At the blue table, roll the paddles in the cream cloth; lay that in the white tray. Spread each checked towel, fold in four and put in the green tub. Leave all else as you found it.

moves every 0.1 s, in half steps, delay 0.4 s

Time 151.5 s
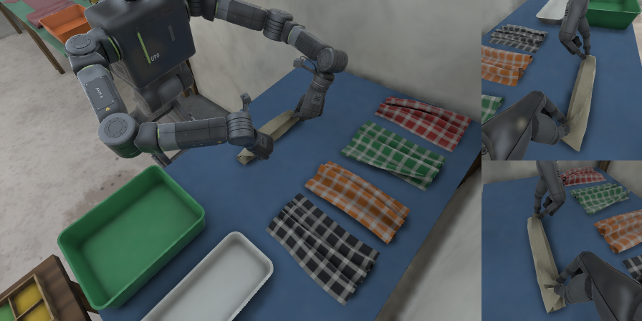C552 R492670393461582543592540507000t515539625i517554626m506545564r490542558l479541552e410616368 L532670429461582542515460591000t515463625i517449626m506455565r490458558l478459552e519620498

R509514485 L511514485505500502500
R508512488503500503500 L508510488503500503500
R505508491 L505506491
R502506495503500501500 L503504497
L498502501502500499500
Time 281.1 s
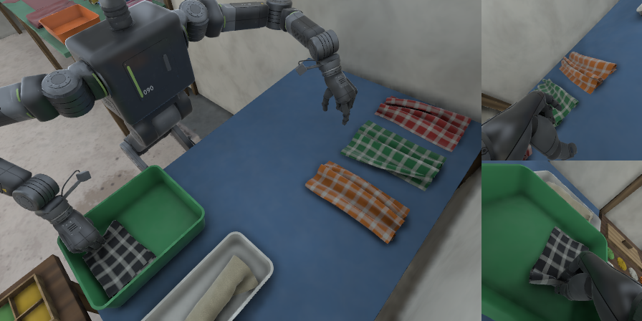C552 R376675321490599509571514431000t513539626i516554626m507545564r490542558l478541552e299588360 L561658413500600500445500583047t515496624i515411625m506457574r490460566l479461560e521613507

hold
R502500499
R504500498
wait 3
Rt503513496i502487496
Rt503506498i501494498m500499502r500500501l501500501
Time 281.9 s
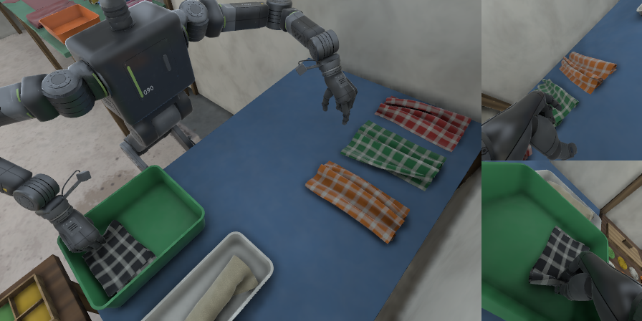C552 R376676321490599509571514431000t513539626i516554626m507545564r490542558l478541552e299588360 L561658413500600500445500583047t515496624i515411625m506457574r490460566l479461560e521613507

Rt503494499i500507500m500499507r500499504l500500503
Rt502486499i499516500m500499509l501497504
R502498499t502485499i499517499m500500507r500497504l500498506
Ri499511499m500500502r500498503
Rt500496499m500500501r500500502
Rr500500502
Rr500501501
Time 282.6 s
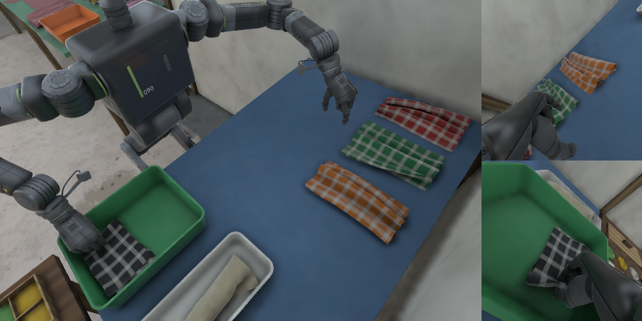C552 R376676321490599509571514431013t515527625i516567626m507544573r490540562l479539557e299588360 L561658413500600500445500583047t515496624i515411625m506457574r490460566l479461560e521613507

R504498498r500501501
Rr500501501
R505498496
R505496496
R505494496
R505492496
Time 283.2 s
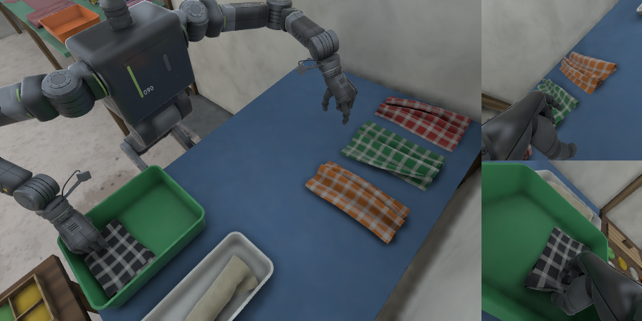C552 R376676321490599509571514431019t515523624i515571625m507544574r490540565l478539560e299588359 L561658413500600500445500583047t515496624i515411625m506457574r490460566l479461560e521613507

R505490496
R505486496
R507478495
R510468492
R511458491
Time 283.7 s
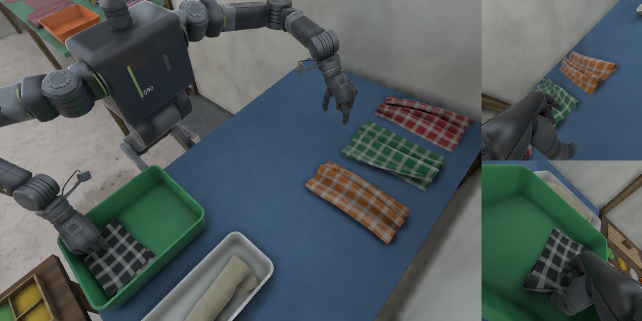C552 R377675320490599509571514431019t515523624i515571625m507544574r490540566l478539560e299588359 L561658413500600500445500583047t515496624i515411625m506457574r490460566l479461560e521613507

R511452491
R512456493
R508468494
R505482496
hold
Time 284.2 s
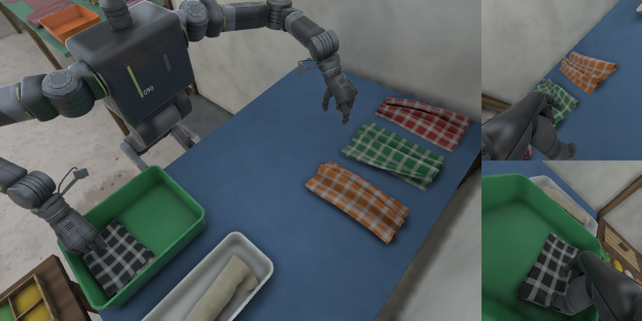C552 R379668319490599509571514431019t515523624i515571625m507544574r490540566l478539560e299586359 L561658413500600500445500583047t515496624i515411625m506457574r490460566l479461560e521613507

R502498499
hold
hold
R511490495t500493500i500507500e501510493 L500498494t500505500i500495500
R522478491499498498500t500487500i500512500 L497498488t500511500i500489500
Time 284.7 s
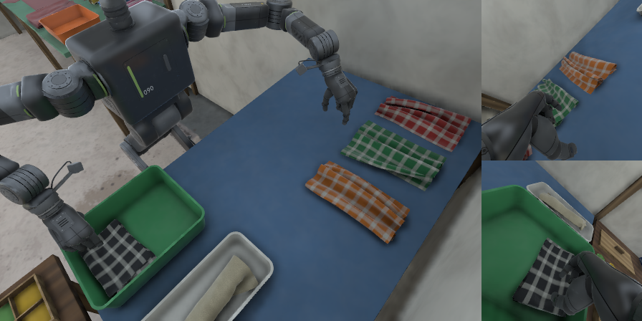C552 R380662318490599509571514431019t515523624i515571625m507544574r490540566l478539560e299585359 L561658413500600500445500583047t515496624i515411625m506457574r490460566l479461560e521613507

R539462484498496496500t500483500i500516500 L493498477t500513499i500488499
R553452480497496497500t500482500i500517500 L490500470t500509499i500492498
R566446477496496495500t500483500i500517500 L488498462500498500500i500496499
R574448474496494495500t500485500i500514499 L489498457
R576456475496496495500t500490499i500509499 L486498456
R578468479496496495500 L487498458500498500500
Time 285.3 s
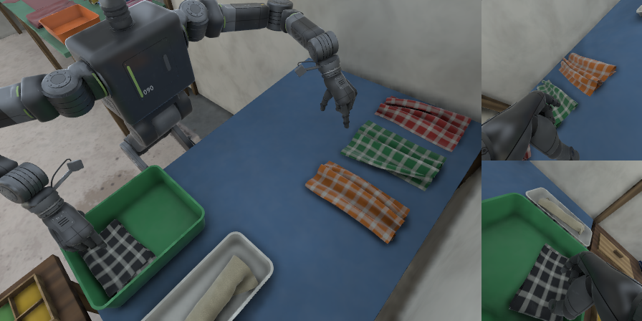C552 R386656316492599508572512432046t515505624i515589625m507544574r490540566l478539560e301588355 L559657410500600500445500583067t515509624i515398625m506457574r490460566l479461560e522614505

R580482484 L488500462
R580492489497500497500 L489500463499498503500
R585498495497500497500 L489500463497498503500
R591500499496500495500 L488498462495496504500
R597500503496500495500 L490498461496496506500
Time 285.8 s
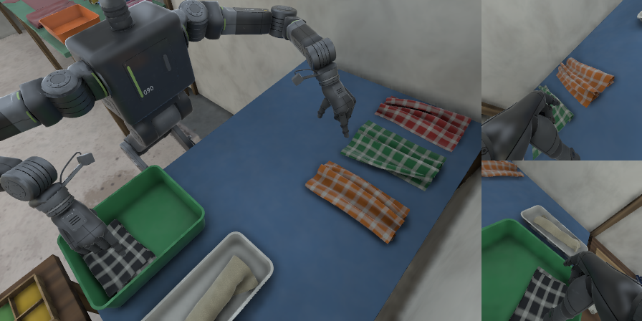C552 R405647310495600505575507434069t515490623i515604624m507544574r490540566l478539560e311592338 L556657400500600500443500582069t515510623i515396624m506457574r490460566l479461560e525617496

R599500504 L490498459496496506500e508502466
R601500508497500497500 L490500461494496507500
R601500508497500497500e600518448 L491500463494496507500
R600500511497500497500e601514456 L489498463494496507500
R596500512497500497500e605510465 L490498465494496507500
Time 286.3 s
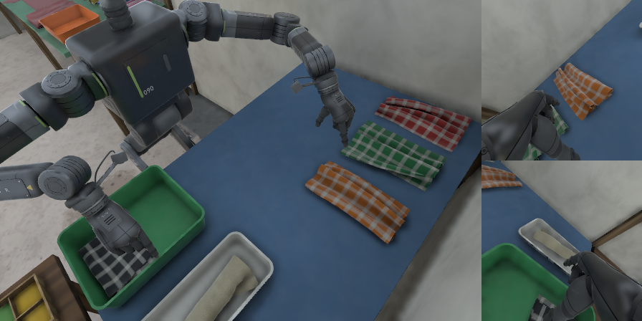C552 R427647309498600502575503434069t515490623i515604624m507544574r490540566l478539560e330598321 L553657390496600497441500581069t515510623i515396624m506457574r490460566l479461560e526619488

R592502514 L490498465496496506500
R589502511 L491498467495496504500
R586504510499500498500 L491496467495496504500
R584504509500500496500 L490498470
R586508510502500495500 L491498469497496503500
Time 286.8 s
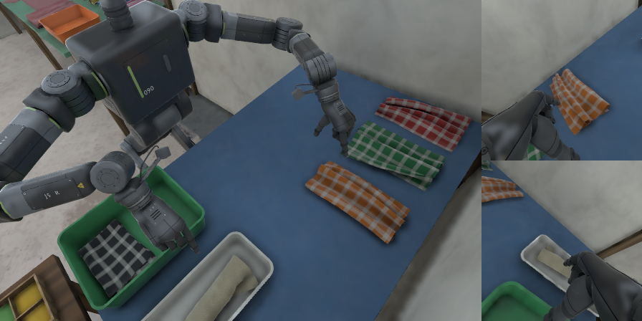C552 R451648311499600501575501434069t515490623i515604624m507544574r490540566l478539560e355601310 L550657381490599493439500579069t515510623i515396624m506457574r490460566l479461560e527621481

R588512509504500494500 L491498467497496503500
R589516511506500493500 L491498467497494503500
R589516511506500493500e577512507 L491498467
R586518510508500492500e574510511 L489500468496496502500
R582516509508500492500 L492500471496496502500
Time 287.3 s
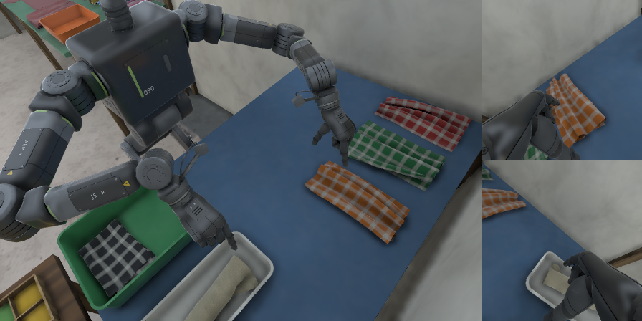C552 R473650313502600502575500434069t515490623i515604624m507544574r490540566l478539560e376605308 L548657372487599490436500577069t515510623i515396624m506457574r490460566l479461560e527622473

R576518510508500492500 L493498473496494502500
R568516509506500493500 L492498475
R559516506506500493500 L493498479499496503500
R548512506506500493500 L495498483
R533508506504500494500 L495498487498498501500
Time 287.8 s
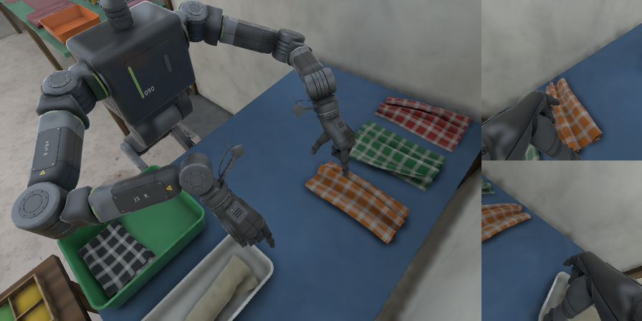C552 R494655315507599509575501434069t515490623i515604624m507544574r490540566l478539560e394608311 L547658365486598487433500574069t515510623i515396624m506457574r490460566l479461560e526624467

R521504504
L497498499
hold
R498498501
hold
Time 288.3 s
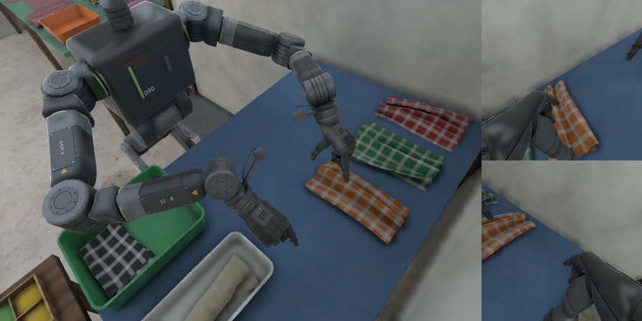C552 R505658316511599513575500434069t515490623i515604624m507544574r490540566l478539560e403611314 L546658360485598486431500573069t515510623i515396624m506457574r490460566l479461560e525624463

hold
hold
hold
R497496503
hold
R496496502
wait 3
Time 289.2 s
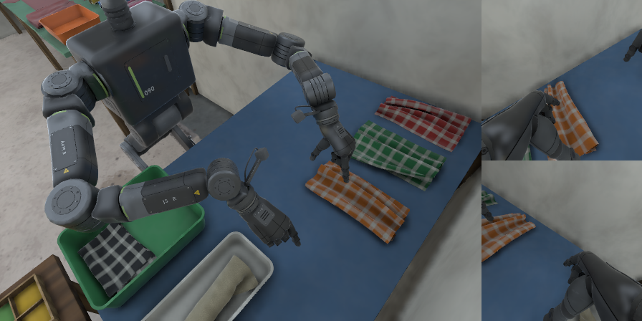C552 R506658316511599513575500434069t515490623i515604624m507544574r490540566l478539560e403612314 L546658360485598486431500573069t515510623i515396624m506457574r490460566l479461560e525624463

hold
B500502500
B500512500
B500526500
R503496507500500500500 B500541500
B500551501
B500556501
B500554501
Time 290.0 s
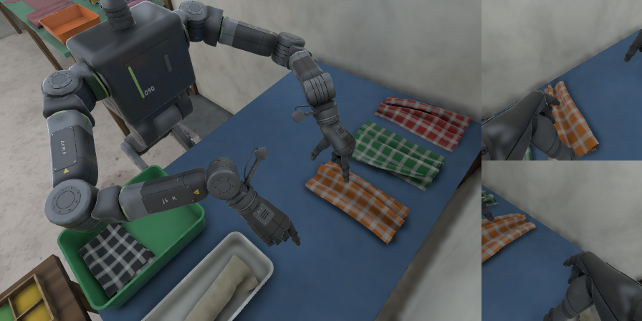C552 R507658317512598513575500434069t515490623i515604624m507544574r490540566l478539560e406612317 L546658361485598486432500573069t515510623i515396624m506457574r490460566l479461560e529624466

B500546500
B500533500
B500518500
hold
hold
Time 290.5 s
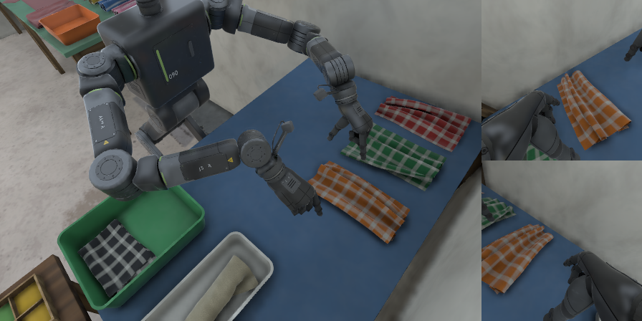C552 R526658339511599513575500434069t515490623i515604624m507544574r490540566l478539560e423612337 L566658383485598485431500573069t515510623i515396624m506457574r490460566l479461560e546624486

hold
hold
hold
hold
L498498501
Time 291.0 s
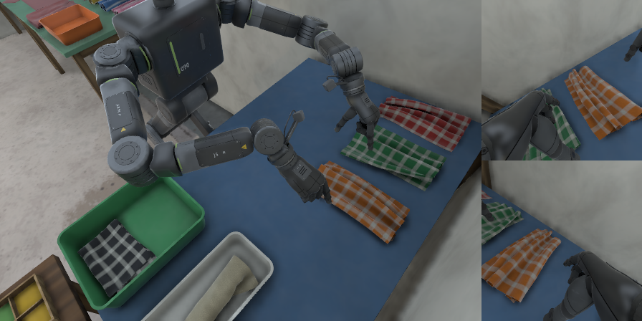C552 R529658342511598513575500434069t515490623i515604624m507544574r490540566l478539560e426612340 L569658386485598486431500573069t515510623i515396624m506457574r490460566l479461560e549624489

hold
hold
hold
hold
hold
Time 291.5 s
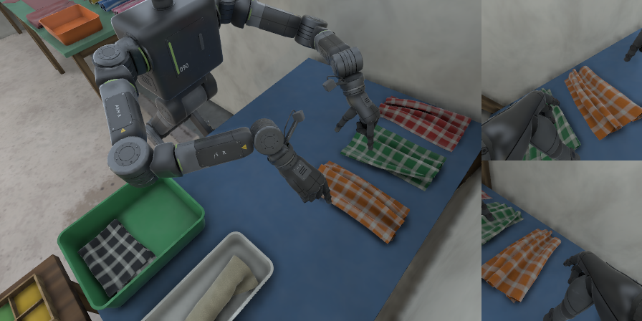C552 R529658343511599513575500434069t515490623i515604624m507544574r490540566l478539560e426612340 L569658387485598486431500573069t515510623i515396624m506457574r490460566l479461560e549624489

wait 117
R506500504502500499500 L502500495
R515502509503500497500 L508502484499500503500
R530506516505500496500 L516506470497500503500
R541508520508500492500 L523508456495500504500
R551512524510500492500 L528512447493500505500
R555514527510500492500 L530514442494500507500
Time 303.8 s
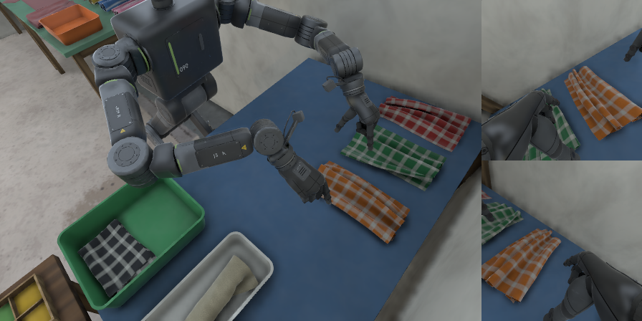C552 R530658343512598514575500434069t515490623i515604624m507544574r490540566l478539560e427612341 L570658386485598486431500573069t515510623i515396624m506457574r490460566l479461560e549624488

R556516526510500492500 L528518441494500507500
R554516525509500490500 L524518443493500505500
R543520521509502490500 L519518451
R535520518508502492500 L512520460496498502500
R525524509507500495500 L505526470
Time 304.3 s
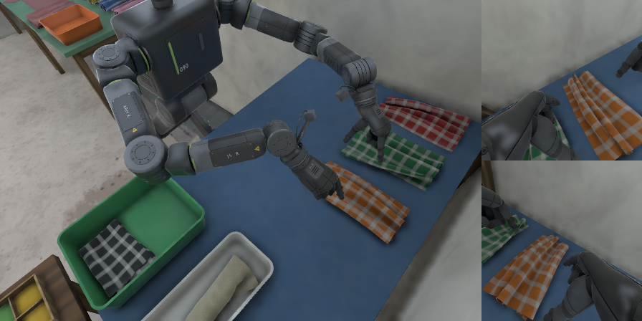C552 R542661349517596520575501434069t515490623i515604624m507544574r490540566l478539560e437616346 L576662374480596482432499573069t515510623i515396624m506457574r490460566l479461560e545624474

R518530508505500496500e518512517 L501530476
R513538505503500497500 L499534481
R510538504 L496538484
R508538503501500497500 L492538486
R506532504501500497500 L491532489
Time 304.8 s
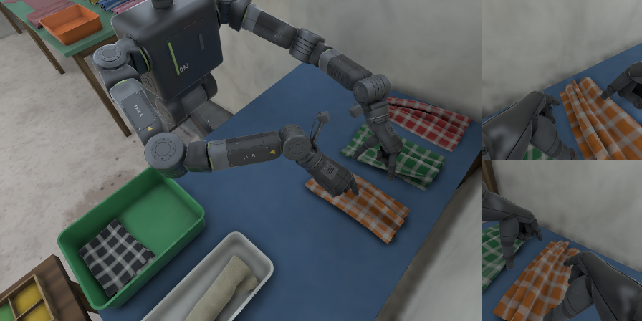C552 R552667353522594527575501434069t515490623i515604624m507544574r490540566l478539560e443620351 L579668363477595479431499573069t515510623i515396624m506457574r490460566l479461560e540624462

R502524504 L492522490
R502518504 L491516493
R499514503 L491512495
R499512503 L492510497
R498510501 L495508498
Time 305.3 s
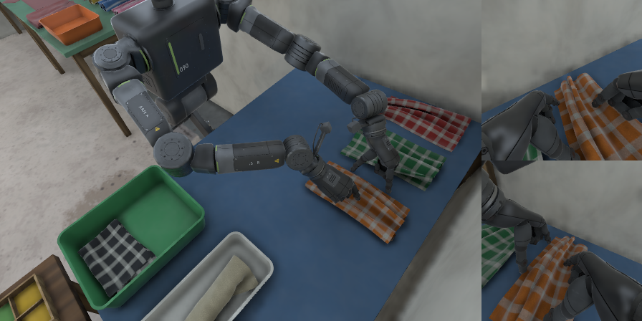C552 R554676353524593528575500434069t515490623i515604624m507544574r490540566l478539560e445624354 L578676359477595479431499573069t515510623i515396624m506457574r490460566l479461560e536626457

R499508503 L497506499
R498504501
hold
hold
L497500503i500501500
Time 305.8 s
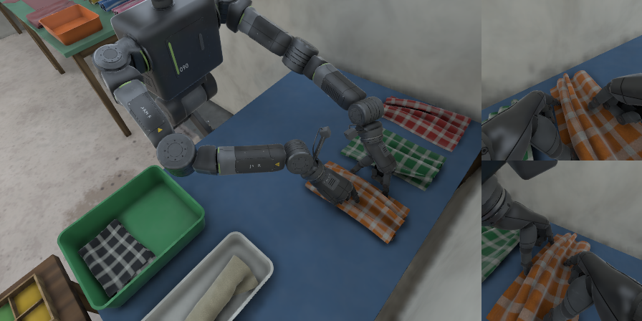C552 R555680354524593528575500434069t515490623i515604624m507544574r490540566l478539560e445626355 L577680358477595479431499573069t515510623i515396624m506457574r490460566l479461560e535626455

hold
R495498504 L496500506
R492498508 L492500508
R486500512 L486500512
R481498517 L479500517
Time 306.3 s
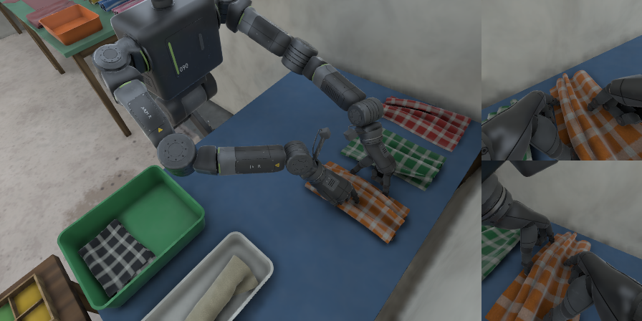C552 R555680354525593528575500434069t515490623i515604624m507544574r490540566l478539560e445626355 L577680358478595479431500573069t515510623i515396624m506457574r490460566l479461560e535626455

R475498523 L473500524
R470498527i500499500e477504486 L468500528t499500499i500502501e520516548
R467498531e474504485 L464500532
R464498532t500500499e472506485 L463500535
R461500536t500501499e471508486 L460500538t500499500
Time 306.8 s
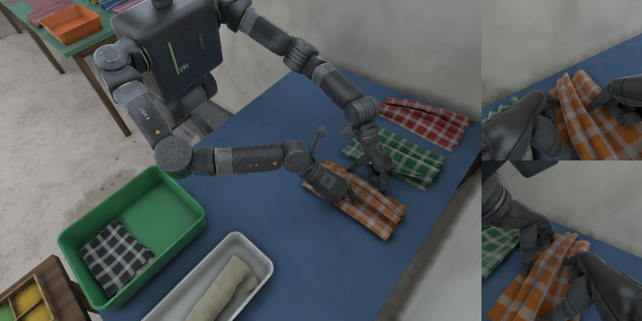C552 R552680357525593528575500434069t515490623i515605624m507544574r490540566l478539560e442627354 L574680361478595479431500572069t515510623i515395624m506457574r490460566l479461560e537630461

R459500536 L456500540t501497501i500502500
R458498539t500499501 L454500541t501496501
R456498540 L454500541i500502500
R456498540t499499500 L456500540t500499500
R458500539 L456500540i500502501
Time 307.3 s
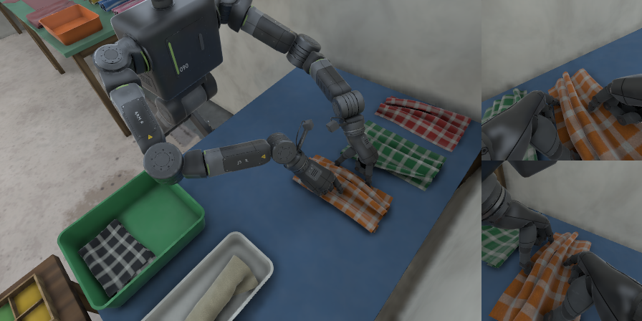C552 R543680365525593528575500434068t516491623i515604624m507544574r490540566l478539560e435629350 L566680369478595479431500572067t515508623i515396624m506457574r490460566l479461560e541634474

R460498538 L456500540t499501500i500504501
R461498538t499500500e480506493 L458500539i500505501
R461498538t500501500e481504495 L459500536i500506501
R461500536t500501500e481506495 L459500536t499500500i500505501
R460500538 L458500539i499505502
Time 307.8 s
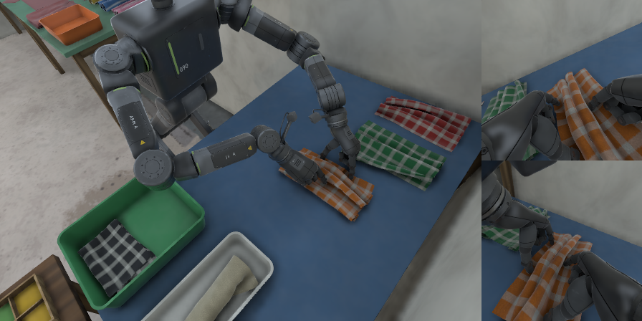C552 R533680374525593528575500434069t515490623i515604624m507544574r490540566l478539560e428632348 L556680378478595479431500572063t516506624i515398625m506457574r490460566l479461560e542637485

R458500539t500499500 L457502542t499502500i499505501
R457498542 L455502542501500502500t500503500i500506501
R455498542 L453502543501498502500t500504500i500506501
R457500542t500499499 L456502544
R458500541t500499500e487508501 L455502542e497502536
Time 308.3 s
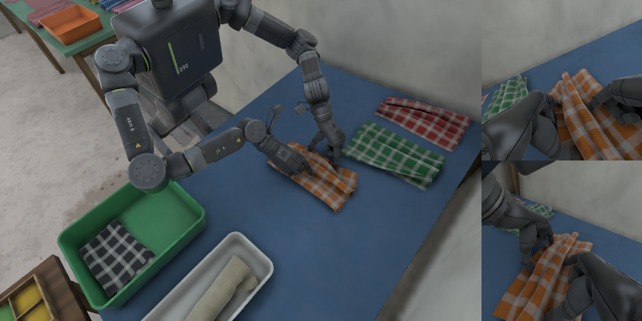C552 R524680383525593528575500434068t515491623i515604624m507544574r490540566l478539560e423634347 L546680387478595479431500572062t515507624i515402626m506457574r490460566l479461560e542640495

R462500539 L458502541503498501500
R464498539 L460502540
R469500535 L466502538501498502500
R473500533 L471502536501498502500
R481500532 L479502533503496501500
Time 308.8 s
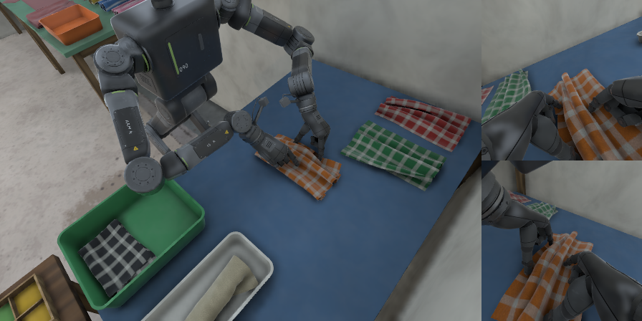C552 R514680393525593528575500434069t515489623i515604624m507544574r490540566l478539560e420637348 L536680397479595478430501571065t515511624i515405626m506457574r490460566l479461560e541641504

R485498532t499500499 L483502533
R492498534t499501499 L491502536503496501500
R496498536 L496502538501496502500i499502500
R502500536t500500501e523508514 L501502539
R507498532 L506502534501496502500
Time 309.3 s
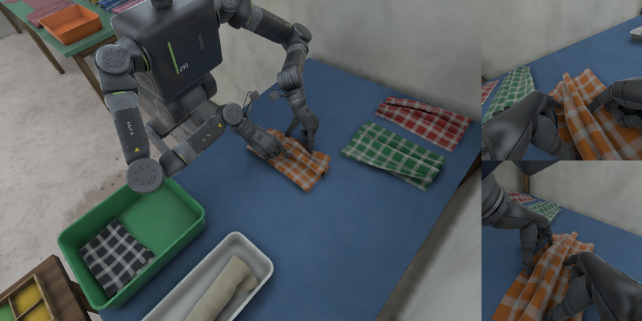C552 R508680401525593528575500434069t515490623i515604624m507544574r490540566l478539560e419640350 L531680405479595478428501570065t515510624i516405626m506457574r490460566l479461560e540642511

R511498528t501499500 L511502532
R515500526t501500500 L517502530
R518500527 L519502531
R520498528 L521502530503498501500
R520498528 L521502530
